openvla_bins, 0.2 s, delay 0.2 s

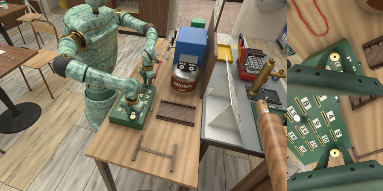R -55 112 879, 0 72 69, 89 32 -33, 38. L 24 -73 1072, -1 72 69, 54 58 -61, 39. Base. Camera 769, 0 -72 -69

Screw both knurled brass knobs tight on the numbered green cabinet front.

128 128 127 128 76 78 89 128 128 129 129 76 79 90 128 128 128
